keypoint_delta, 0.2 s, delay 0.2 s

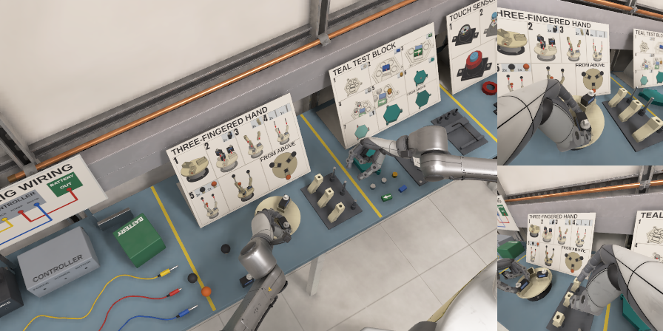R 254 1213 715, -52 77 -37, -58 0 82, 17, tips 15 27 134, 16 74 135, 7 47 80, -11 43 71. L 39 1316 596, 57 76 30, 47 0 -88, 20, tips 14 -25 134, 16 -75 135, 7 -49 67, -11 -47 60. Camera 1407, -4 85 52, 100 5 0

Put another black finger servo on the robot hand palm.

R499500500504500497498500504t500500500i500500500m500500500r500500500 L498498499502499497497499505t500501500i500498500m500501501r500500500
